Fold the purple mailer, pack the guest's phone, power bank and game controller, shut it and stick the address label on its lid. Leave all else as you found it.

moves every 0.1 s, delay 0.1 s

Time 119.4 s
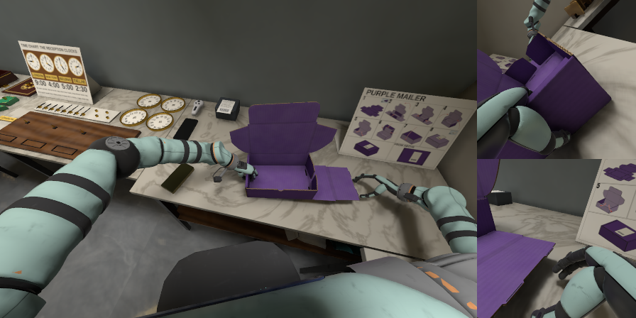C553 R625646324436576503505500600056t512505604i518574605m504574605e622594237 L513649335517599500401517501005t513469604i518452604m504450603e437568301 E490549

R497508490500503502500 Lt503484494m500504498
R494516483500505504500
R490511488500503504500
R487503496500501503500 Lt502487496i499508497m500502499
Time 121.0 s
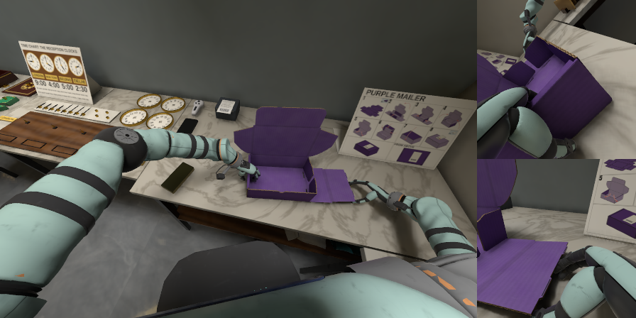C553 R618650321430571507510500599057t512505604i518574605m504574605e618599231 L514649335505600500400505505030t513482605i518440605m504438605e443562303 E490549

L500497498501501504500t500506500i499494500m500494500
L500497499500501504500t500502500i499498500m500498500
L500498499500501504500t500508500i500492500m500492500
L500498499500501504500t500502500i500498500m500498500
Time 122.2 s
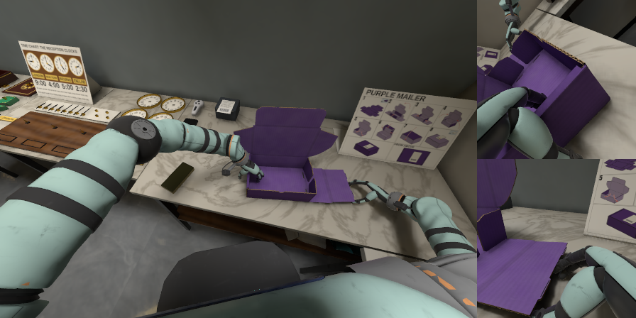C553 R617650321430571507510500599057t512505604i518574606m504574605e618599231 L514648335489599501401488509070t512501605i518420606m504418605e453556303 E490549

L499508499
Ri500500499 L499508499
L499507499
hold
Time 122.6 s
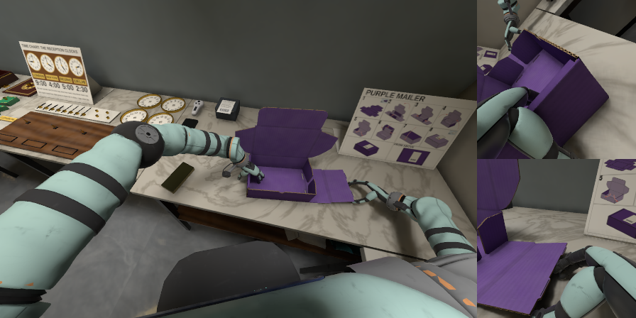C553 R618650321430571507510500599057t512505604i518574605m503575605e618599232 L514650336490600501401490509072t512503605i518419606m504419604e453559303 E490549

Lt501500500m499499501
Rm499499501
R498497501500499500500i499501500 Li500499500
R491487503501498500500 Lm499499502
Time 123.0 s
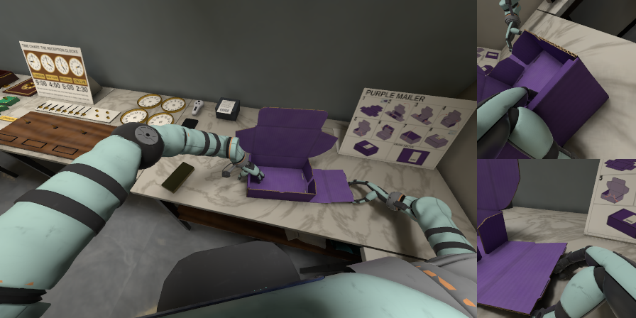C553 R618650321430571507510500600057t512505604i518574605m503575606e618599232 L515650336491600501401491509072t513503605i518419606m504419604e453559303 E490549

R483476505502496499500m500499500
R482473504508490497500m501500499 L498506499i500498499m498498502
R484475503514484495500
R486478503516481494500i501500501 Li500497499
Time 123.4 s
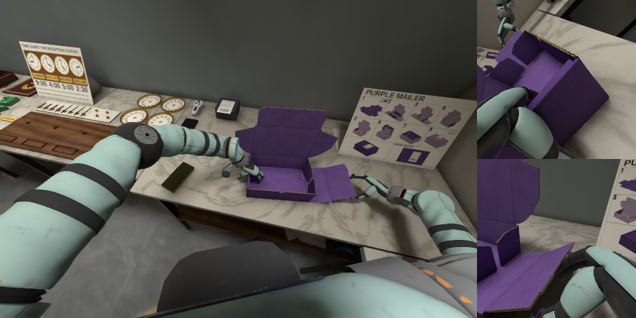C553 R611641323432573506498490600057t512505604i517575605m503574605e619597231 L514650336491600501401491509072t513503605i518419605m504419605e453559303 E490549

R488481502516480494500 Li500499500m499497502
R488483502516480495500 L498506499500500503500i500501501
R487484503515481495500i501499500
R486484503515480494500 Lt499500500i500501500m498496502
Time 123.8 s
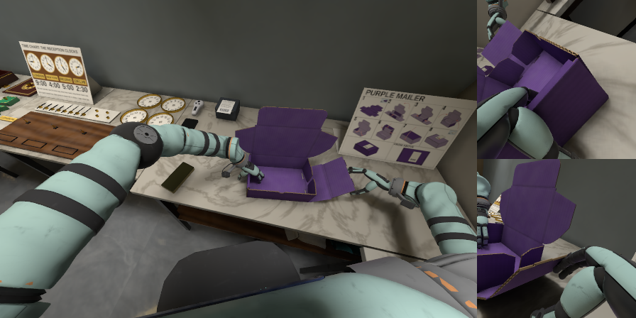C553 R605633324438578505464466587057t512505604i517574606m503575605e619599235 L514650336491600501401491509072t513503605i518418606m504419605e452559303 E490549

R485485503515480494500i501499500
R485486504514480493500i501500500
R484486505513479492500
R482487505512479492500
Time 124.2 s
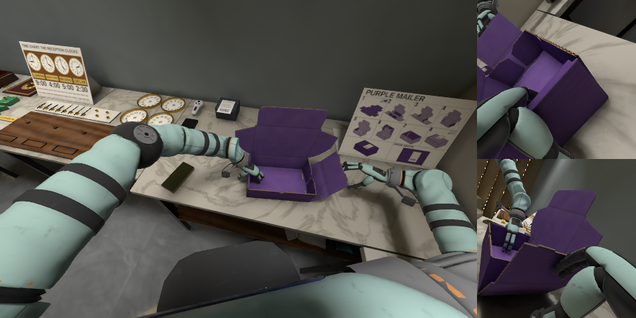C553 R599627325445584504436455562056t512505604i518573606m503575605e619599242 L514650336491600501401491509072t512503605i518418605m503419605e452559303 E490549

R481489505512479492500i501501500 Lm499496502
R481490506511479491500i501502499 Lm499495502
R480490506510479491500
R479491506510478492500i499501500
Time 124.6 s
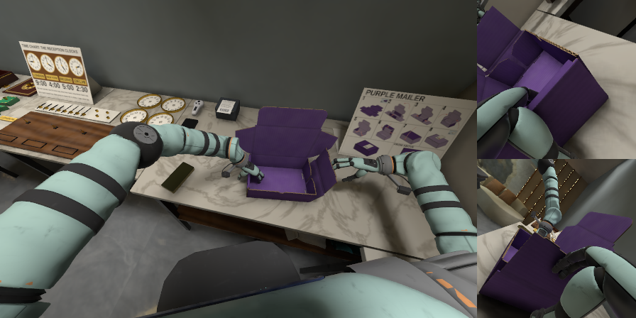C553 R592623327455589503417456533057t512505604i519574605m503574605e620597249 L514650336491600501401491509072t512503605i518418605m504419605e452559303 E490549

R480493506509479492500
R488495504505488495500
R496497501502496498500
L499507499m498494501
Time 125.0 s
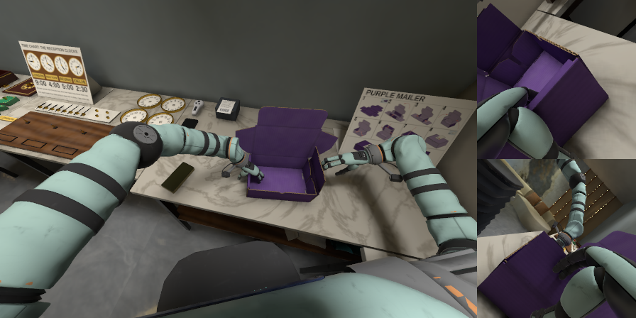C553 R586621329463593503408463507057t512505604i518575605m503574605e621595258 L515650335491600501401491510072t512503605i518418605m504419605e453559303 E490549

hold
Rm501501501
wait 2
R499500501 Lm497494502
hold
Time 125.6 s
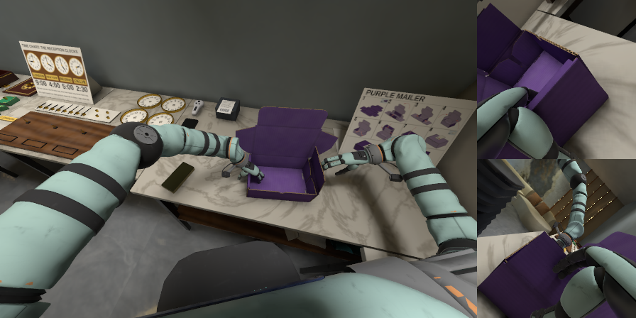C553 R586621329463593503408462507057t512505604i518575605m504575606e621595258 L515650336491600501401491510072t512503605i518418605m504419605e453559303 E490549

R500500501 Lm497493502
Rm499500499
hold
Lm498492501
R492499501499500497500t500497500i500503500m500504500
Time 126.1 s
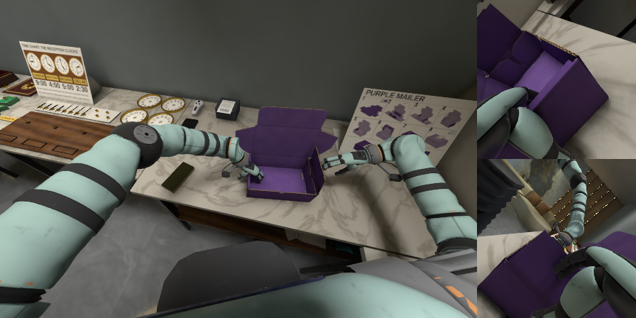C553 R586622330463593503408462507057t512505604i518575605m503574605e621595258 L515650336491600501401491510072t512503605i518418605m503419606e453559303 E490549

R480501502499500491500m500505500
R473505503499500486500t500495500i500504500m500507500
R472509503499500484500t500495500i500504500m500508500 Lm497492500
R476513502499500484500t500497500i500503500m500503500 Lm497491500
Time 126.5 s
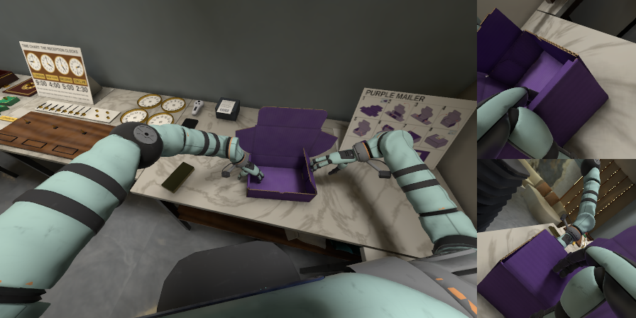C553 R576624331481598501402481508065t512500604i518577606m503579605e620595261 L514650336491600501401491510072t512503605i518418605m504419605e453559303 E490549

R481516502499500485500i500503499e493505509
R487517501499500488500t501504500i500499500m500499500
R492518500499500493500t501518500i500491500m500495500
R495516500500500497500t502529498i499482500m500490500
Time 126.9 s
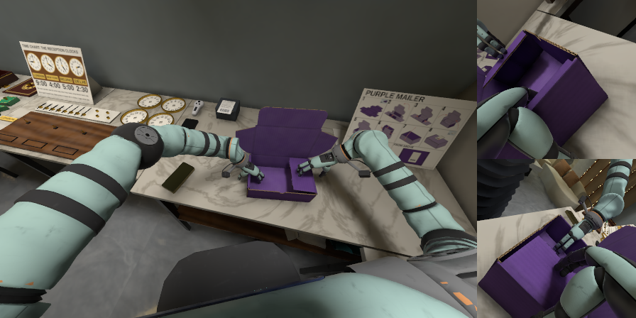C553 R571632331498600500400498508061t513504605i518577606m503578605e617598264 L515650336491600501401491510073t512503605i518418605m503418605e453559303 E490549

R497513501t503540491i499473497m500485498
R499512500500500499500t502528493i500479497m500486499
R499513500t499491500i501507500m500501501
R497515500t499490501i501512501m500504502
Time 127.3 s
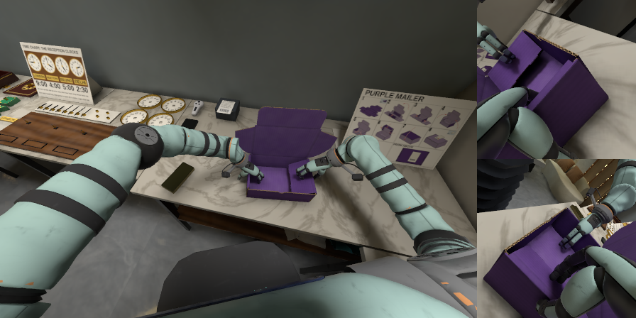C553 R571637331500600500400500508030t513518604i517558604m503564604e615599264 L514650336491600501401491510072t512503605i518418605m503419605e452560303 E490549

R498517501t499488500i501515501m500505501 Lt501500500m498490501
R502515501t500498500i501504500m500498500 Lm498490501
R504511499t500503500i500498500m500496500
R504508499t500507500m500499500
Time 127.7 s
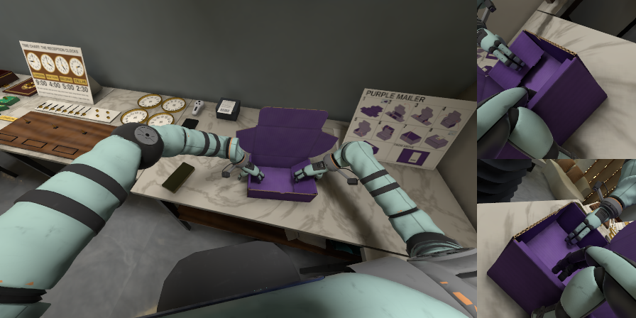C553 R572644331500600500400500508050t512508604i518572605m503569605e614602263 L515650336491600501401491510073t513503605i518418605m504417605e454559303 E490549

R504507500t500506500i499495500m500501500
R503506500t500505500i500495500
R502504500t500504500i500501500e497505499
R502502500t500504500
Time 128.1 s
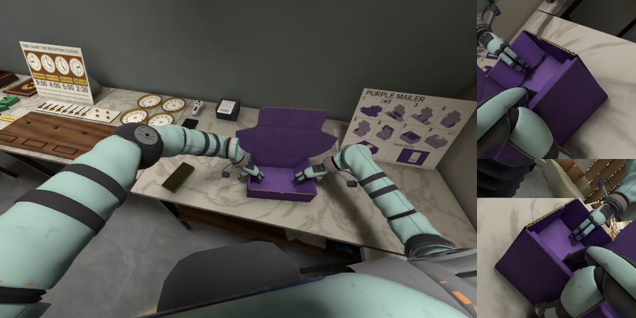C553 R573647331500600500400500508041t513515605i518568606m503569605e612604262 L515650336491600501401491510073t513503605i518418605m503418605e453559303 E490549

R503502501t500504500
Rt500504500 Lm498492502
R502501500t500504500
R502501500t500504500
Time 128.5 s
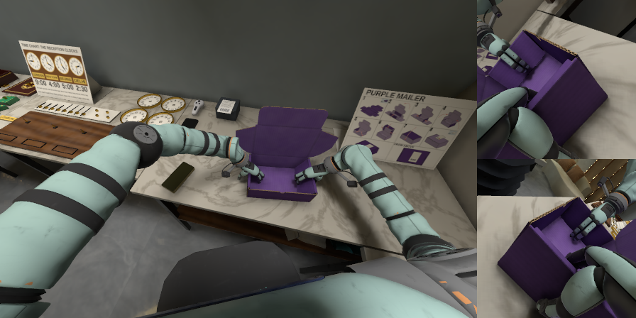C553 R573647331500600500400500508039t513519605i518571606m503570605e612604262 L515650336491600501401491510073t513503605i518418605m504418605e453559303 E490549

R502501501t500504500 Lm497491501
R502501501t500504500
hold
R502500500t500503500
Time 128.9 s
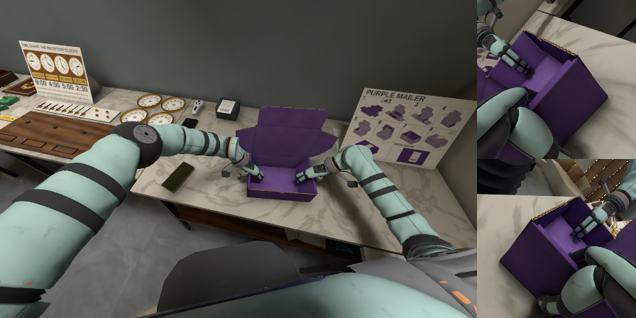C553 R574648331500600500400500508034t513523605i518571606m503570605e612604262 L515650336491600501401491510073t513503605i518418605m504418606e453559303 E490549

R502501500t500503500
R502501501t500503500 Lm497491500
Rt500503500
R501500501500500501500t500504500
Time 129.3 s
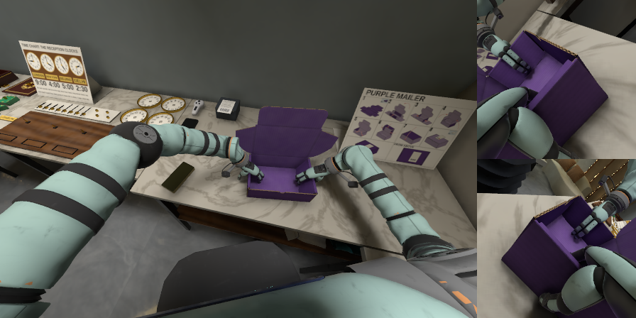C553 R575648331500600500400500508031t513527605i518571606m503571605e612604262 L515650336491600501401491510073t513503605i518418605m503418605e453559303 E490549

Rt499500500
R501499500500500502500t501513495i499490499m500494499
R501499500500500502500t503527487i499480497m500489498
R500499500500500502500t505536478i499473493m500485496
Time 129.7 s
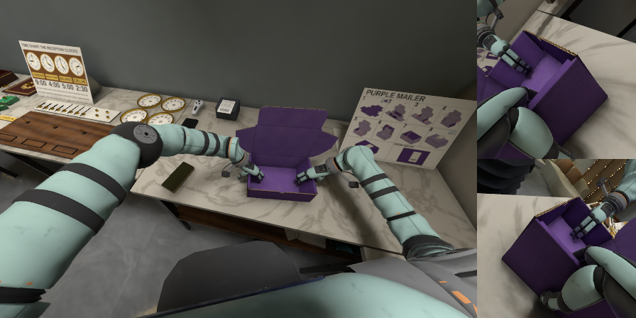C553 R575648331497600500400497508026t513530604i518568605m503569605e612604262 L515650336491600501401491510073t513503605i518418605m503418605e453559303 E490549

R500498500500500503500t505533480
Rt505534479i500476493m500487497
R497497501500500502500t505533480i500479494
R496496501501500503500t505533480
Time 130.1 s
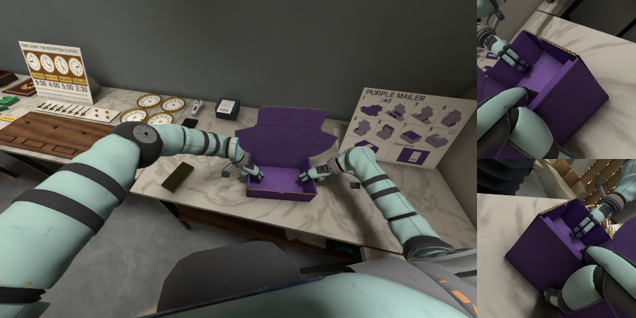C553 R575649331494600500400494508005t513536602i518552602m503556602e611605261 L514650336491600501401491510072t513503605i518418605m503419605e452559303 E490549

R496496500501500503500t505534479i499489497m500495499 Lm497489500
Ri499490497 Lt499500500
R495496501500500502500i500489496 Lm497488500
Ri500488495
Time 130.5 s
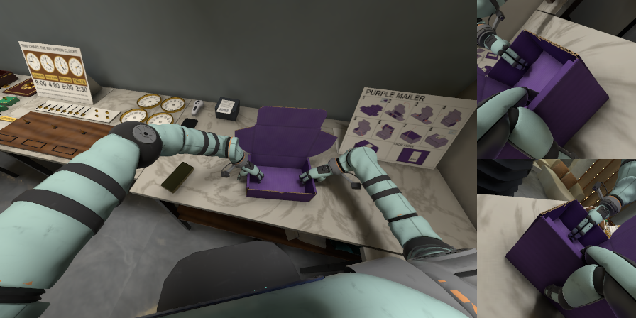C553 R575648331492600501401492508004t513537603i517553604m503554602e611605260 L514650336491600501401491510072t513504604i518418605m503419605e452559303 E490549

hold
Rm501496498
R494499500t504526485i500492497m501498499 Lt500499500m497487501
R494501500t503519490i500497499m500501500
R495503500t502514494i500501501m500502501
